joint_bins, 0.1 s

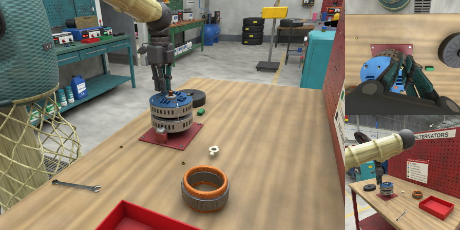R joints 115 39 57 113 -78 -68 -76, 682 -137 152, 1 0 -100, 62 79 0, 9. Torso joints 700. Camera 802 -954 424, -10 90 -42, 100 9 -4

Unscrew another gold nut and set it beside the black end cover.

127 129 130 129 126 126 96 15 128
